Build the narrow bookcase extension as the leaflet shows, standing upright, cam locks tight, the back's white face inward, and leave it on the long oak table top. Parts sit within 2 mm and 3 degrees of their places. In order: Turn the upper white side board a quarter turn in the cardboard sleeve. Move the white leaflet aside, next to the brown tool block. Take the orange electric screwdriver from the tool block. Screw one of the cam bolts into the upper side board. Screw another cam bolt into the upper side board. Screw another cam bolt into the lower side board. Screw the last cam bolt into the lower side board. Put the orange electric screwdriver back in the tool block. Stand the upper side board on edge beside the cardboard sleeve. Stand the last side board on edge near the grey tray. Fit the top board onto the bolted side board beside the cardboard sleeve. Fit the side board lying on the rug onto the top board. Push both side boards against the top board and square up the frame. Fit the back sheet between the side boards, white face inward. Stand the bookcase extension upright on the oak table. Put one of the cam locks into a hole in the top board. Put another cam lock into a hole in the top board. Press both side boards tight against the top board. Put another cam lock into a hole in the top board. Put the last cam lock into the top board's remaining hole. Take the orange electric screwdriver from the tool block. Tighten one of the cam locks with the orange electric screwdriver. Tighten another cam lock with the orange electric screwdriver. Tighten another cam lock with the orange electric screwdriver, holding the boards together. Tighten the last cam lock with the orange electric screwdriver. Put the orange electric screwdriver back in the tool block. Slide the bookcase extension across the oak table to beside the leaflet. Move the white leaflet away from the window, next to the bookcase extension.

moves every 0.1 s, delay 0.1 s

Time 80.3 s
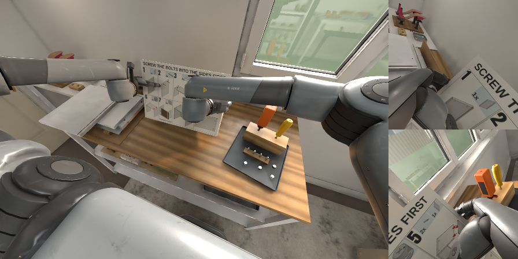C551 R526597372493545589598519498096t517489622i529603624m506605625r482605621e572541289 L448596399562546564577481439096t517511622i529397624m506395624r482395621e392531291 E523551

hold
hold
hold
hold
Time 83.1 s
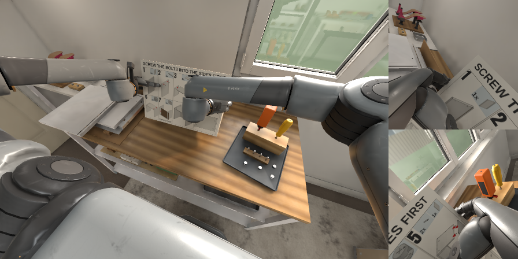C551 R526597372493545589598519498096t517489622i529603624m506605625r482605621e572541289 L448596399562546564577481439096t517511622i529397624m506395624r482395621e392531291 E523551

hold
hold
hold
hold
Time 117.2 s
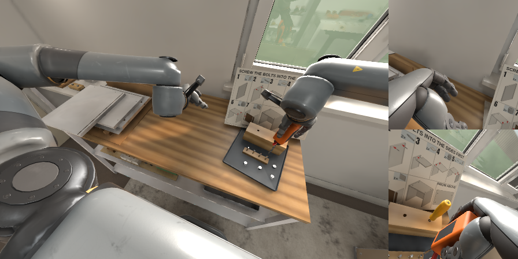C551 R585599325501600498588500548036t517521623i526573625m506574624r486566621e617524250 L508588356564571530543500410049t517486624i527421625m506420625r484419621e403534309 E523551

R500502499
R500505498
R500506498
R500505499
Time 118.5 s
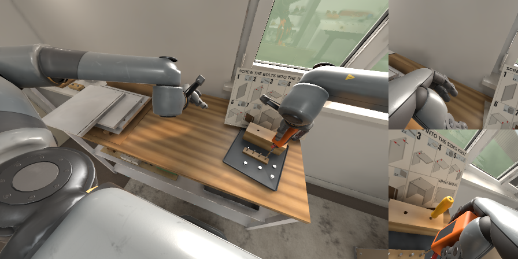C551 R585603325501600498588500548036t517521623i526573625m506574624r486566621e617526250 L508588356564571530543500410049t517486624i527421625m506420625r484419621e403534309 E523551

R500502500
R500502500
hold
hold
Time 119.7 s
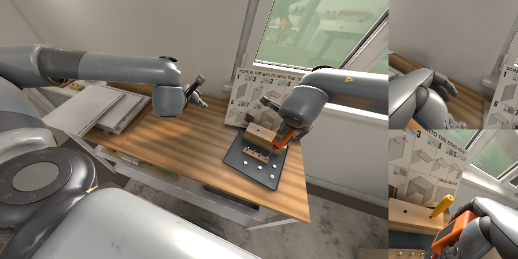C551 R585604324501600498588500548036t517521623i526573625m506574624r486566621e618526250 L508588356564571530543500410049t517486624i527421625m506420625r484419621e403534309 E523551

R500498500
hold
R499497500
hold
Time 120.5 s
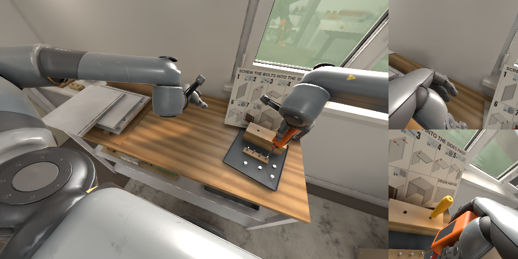C551 R585603324501600498588500548036t517521623i526573625m506574624r486566621e618526250 L508588356564571530543500410049t517486624i527421625m506420625r484419621e403534309 E523551

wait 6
R501499499501506500500
R502499499501512501500
R501499499500514501500
R501499500500515501500
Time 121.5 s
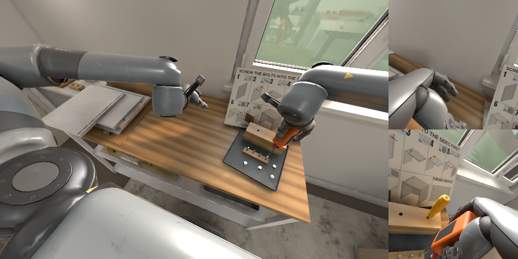C551 R586603324500600498593501538036t517521623i526573625m506574624r486566621e617526251 L508588356564571530543500410049t517486624i527421625m506420625r484419621e403534309 E523551

R502499500501516501500
R502499499501516501500
R501499499500515501500
R501499499500515500500
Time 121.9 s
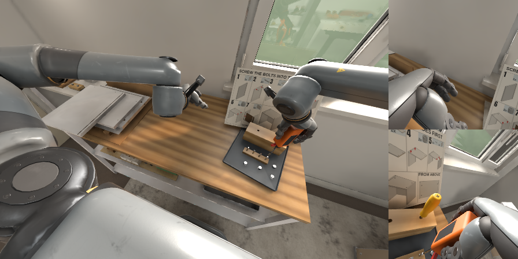C551 R586602324498600499599502515036t517521623i526573625m506574624r486566621e615527255 L508588356564571530543500410049t517486624i527421625m506420625r484419621e403534309 E523551

R501499499500516500500
R500500500500516500500
R500500500500516500500
R500500499500515500500
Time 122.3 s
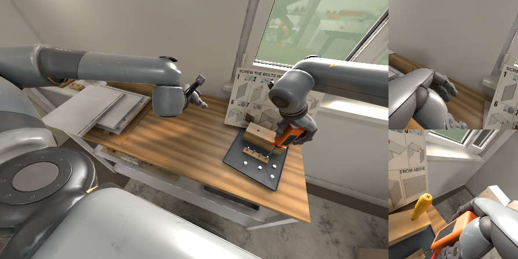C551 R587602324498600500600502491036t517521623i526573625m506574624r486566621e613529259 L508588356564571530543500410049t517486624i527421625m506420625r484419621e403534309 E523551

R500500499500513500500
R500500499500511500500e496497504
R500500500500507500500
hold
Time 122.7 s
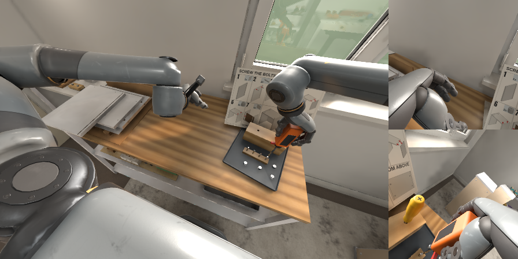C551 R587602324498600500596502472036t517521623i526573625m506574624r486566621e611530262 L508588356564571530543500410049t517486624i527421625m506420625r484419621e403534309 E523551

hold
hold
R500500499500502500500
R501501499500505500500e497496502
R501501499500507500500e496493502
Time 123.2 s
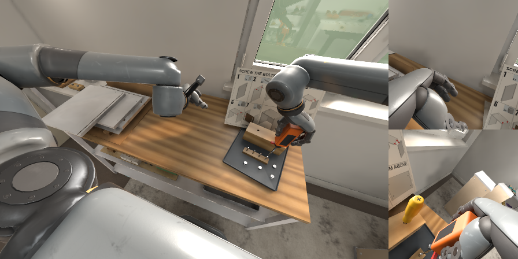C551 R587602324498600500595502470036t517521623i526573625m506574624r486566621e611530262 L508588356564571530543500410049t517486624i527421625m506420625r484419621e403534309 E523551

R501501500501507500500
R500501500500506500500
R500501499500505500500
R500502499500503500500
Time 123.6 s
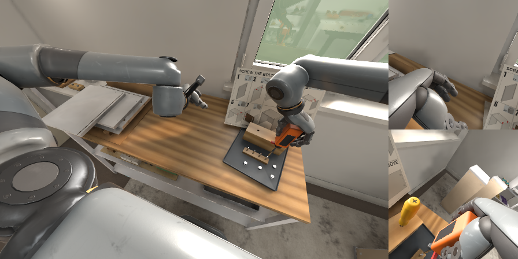C551 R587603324498600501592502461036t517521623i526573625m506574624r486566621e610529263 L508588356564571530543500410049t517486624i527421625m506420625r484419621e403534309 E523551

R500502499
R500503500
R500502500
hold
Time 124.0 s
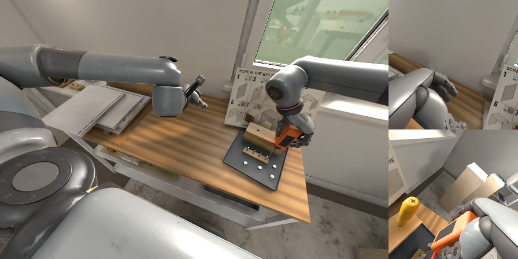C551 R587604324498600501591502458036t517521623i526573625m506574624r486566621e610530264 L508588356564571530543500410049t517486624i527421625m506420625r484419621e403534309 E523551

R500501500
hold
hold
R499496499
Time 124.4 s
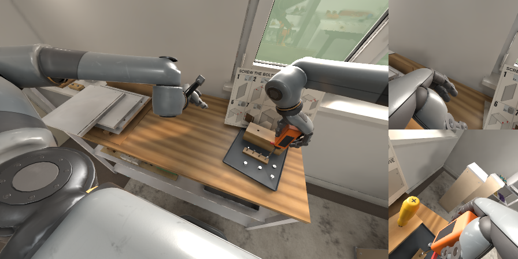C551 R587604324498600501591502458036t517521623i526573625m506574624r486566621e610530264 L508588356564571530543500410049t517486624i527421625m506420625r484419621e403534309 E523551

R500491499e498490498
R500487500e496484497
R499485499e495482497
R499479499e496482495
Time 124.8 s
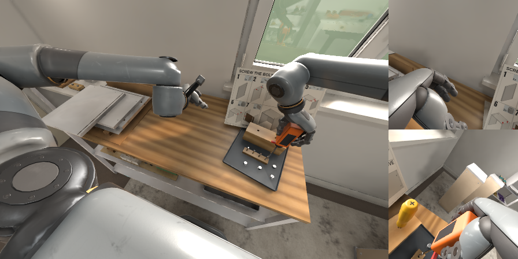C551 R587601324498600501591502458036t517521623i526573625m506574624r486566621e609526263 L508588356564571530543500410049t517486624i527421625m506420625r484419621e403534309 E523551

R500475499e496480493
R500478500e495480494
R500483500e496485495
R500491500
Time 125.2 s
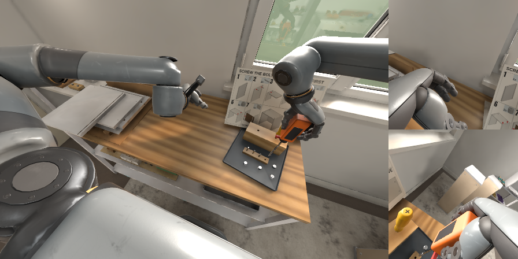C551 R587591324498600501591502459036t517521623i526573625m506574624r486566621e607519261 L508588356564571530543500410049t517486624i527421625m506420625r484419621e403534309 E523551

hold
hold
R500499499
R500495499e500494499 L500497499e500495499
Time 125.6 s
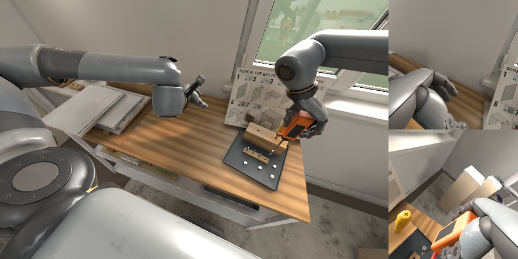C551 R587589324498600501591502458036t517521623i526573625m506574624r486566621e607517261 L508588356564571530543500410049t517486624i527421625m506420625r484419621e403534308 E523551

R500489500e499487499 L500490499e500488499
R500482500e499481499 L500483499e499481499
R499476499e500477498 L500477500e499478498
R499476499e500477498 L500476500e499477498
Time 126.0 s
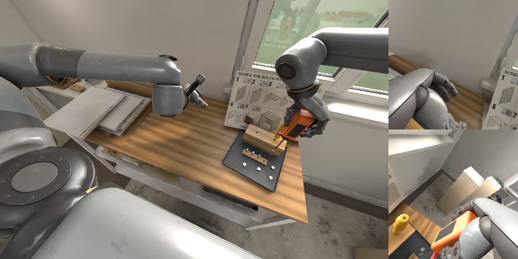C551 R587588324498600501591502458036t517521623i526573625m506574624r486566621e606518260 L508587356564571530543500410049t517486624i527421625m506420625r484419621e403535308 E523551

R500479499e500478499 L499480499e499478498
R500480500e500478499 L500481499e499478499
R500480500e500478500 L500481500e500478499
R500480500e499478500 L500481500e500478499
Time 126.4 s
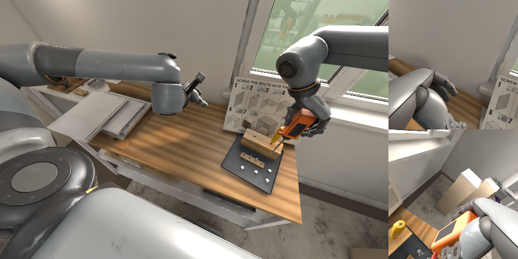C551 R587587324498600501591502458036t517521623i526573625m506574624r486566621e607518260 L508586356564571530543500410049t517486624i527421625m506420625r484419621e403535308 E523551

R500480500e499478499 L500481500e500479499
R499480499e500479499 L500482499e499480499
R499481499e500479500 L500483499e500480500
R500485500e500480501 L500486499e500480501
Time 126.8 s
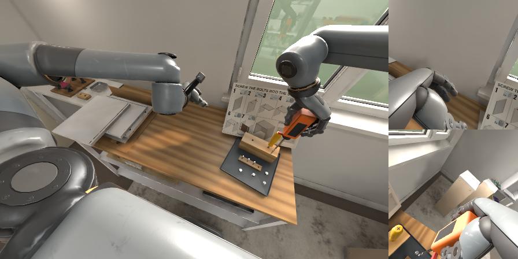C551 R587587324498600501591502458036t517521623i526573625m506574624r486566621e607518260 L508586356564571530543500410049t517486624i527421625m506420625r484419621e403534308 E523551

R500493500e500487501 L500493500e500487500
hold
hold
hold
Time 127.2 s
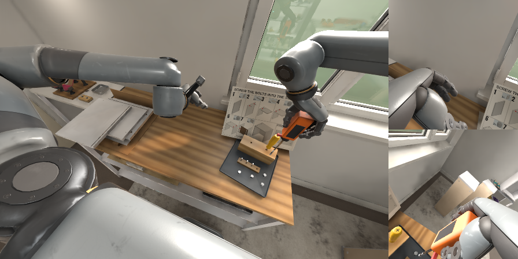C551 R587589324498600501591502459036t517521623i526573625m506574624r486566621e607518261 L508588356564571530543500410049t517486624i527420625m506420625r484419621e403534309 E523551

hold
hold
B500500502
B500500507
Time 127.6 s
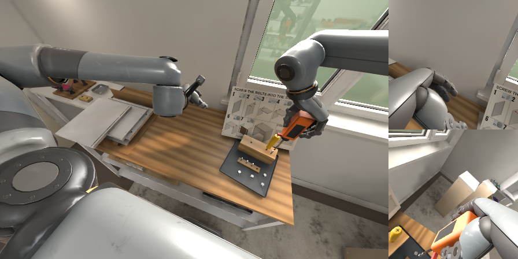C551 R587589324498600501591502458036t517521623i526573625m506574624r486566621e607518261 L508588356564571530543500410049t517486624i527420625m506420625r484419621e403534309 E523551

B500500514
B500500522
R498499500 L498501499 B500500529
B500500535
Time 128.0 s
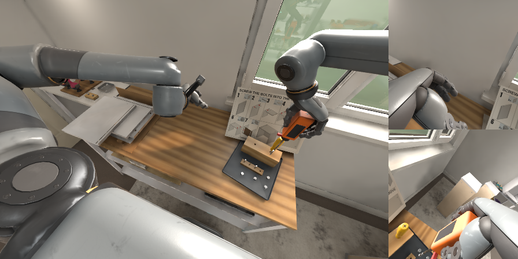C551 R587589324498600501591503458036t517521623i526573625m506574624r486566621e607518259 L508588356564571530543500410049t517486624i527420625m506420625r484419621e404534310 E523551

L498501500 B500500540
B500500546
R499500500 B500500551
B500500556
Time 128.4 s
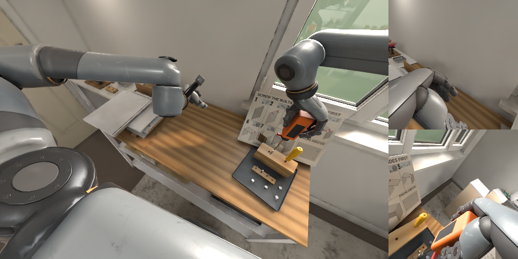C551 R587589324498600501591502458036t517521623i526573625m506574624r486566621e607517259 L508588356564571530543500410049t517486624i527420625m506420625r484419621e404534310 E523551

B500500561
B500500565
B500500570
L499500499 B500500574
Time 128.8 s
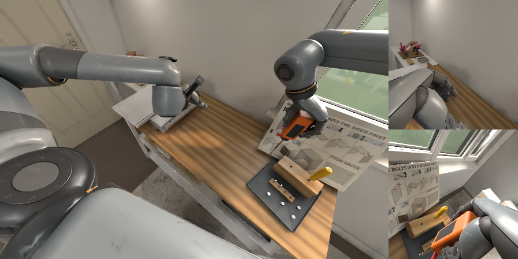C551 R587589324498600501591502458036t517521623i526573625m506574624r486566621e607518258 L508588356564571530543500410049t517486624i527420625m506420625r484419621e405534311 E523551

R499499500 B500500577
B500500579
L499501499 B500500581
B500500583
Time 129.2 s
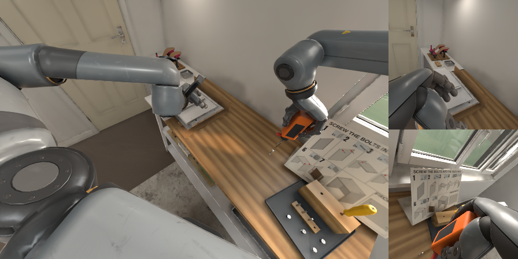C551 R587589324498600501591502458036t517521623i526573625m506574624r486566621e607518258 L507588356564571530543500410049t517486624i527420625m506420625r484419621e405534311 E523551

B500500585
B500500586
B500500586
B500500585
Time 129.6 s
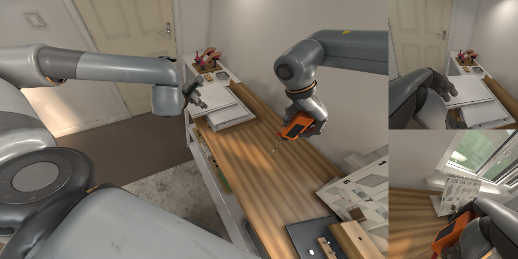C551 R587589324498600501591502458036t517521623i526573625m506574624r486566621e608518257 L507588356564571530543500410049t517486624i527420625m506420625r484419621e406534311 E523551

B500500584
B500500583
B500500581
B500500578
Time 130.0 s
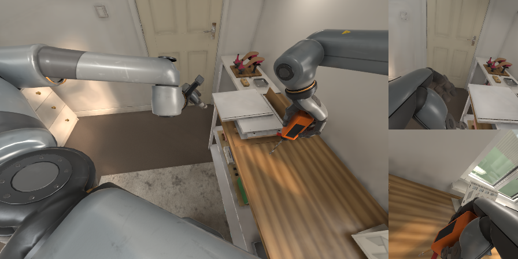C551 R587589324498600501591502458036t517521623i526573625m506574624r486566621e608518258 L507588356564571530543500410049t517486624i527420625m506420625r484419621e405534311 E523551

B500500574
B500500571
B500500567
B500500563
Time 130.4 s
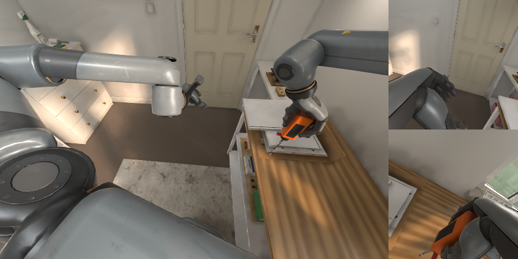C551 R587589324498600501591502458036t517521623i526573625m506574624r486566621e607518258 L507588356564571530543500410049t517486624i527420625m506420625r484419621e405534310 E523551

B500500558
R501500499 B500500553
B500500547
L501501499 B500500541
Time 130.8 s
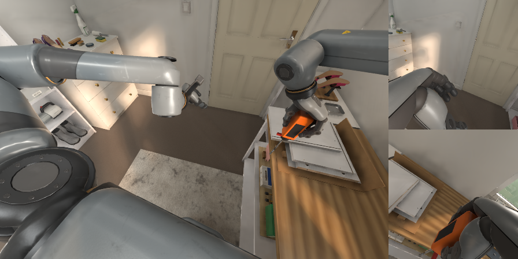C551 R587589324498600501591502458036t517521623i526573625m506574624r486566621e607518259 L507588356564571530543500410049t517486624i527420625m506420625r484419621e404534310 E523551

B500500535
L501501500 B500500529
B500500523
L501501499 B500500517
